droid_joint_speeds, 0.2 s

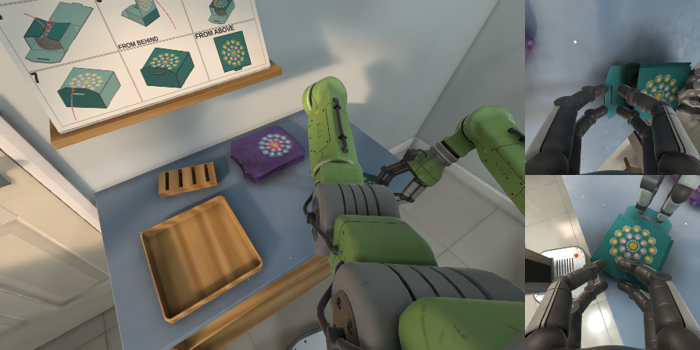R joints 18 -31 59 62 75 -117 32, 420 -156 847, 9 58 -81, 99 -15 1, 15, tips 18 -16 146, 18 15 146, -18 15 147, -18 -16 146. L joints -22 22 24 48 55 -120 115, 516 -46 849, -16 -19 -97, -62 -75 25, 13, tips 19 14 146, 18 -15 147, -18 -14 147, -18 14 147. Torso joints 775. Base. Camera 159 273 1399, 60 -19 -77, -32 -95 -2

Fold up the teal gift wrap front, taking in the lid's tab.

[0.00, 0.01, 0.00, -0.01, 0.00, 0.00, 0.00, 0.87, 0.000, 0.000, 0.000, 0.000, 0.000, 0.000, 0.000, 0.000, 0.000, 0.000, 0.000, 0.000, -0.02, -0.09, 0.15, 0.04, 0.16, -0.15, 0.13, 0.97, 0.000, 0.000, 0.000, 0.000, 0.000, 0.000, 0.000, 0.005, -0.002, 0.000, 0.000, 0.000, 0.000, 0.000, 0.000, 0.00]
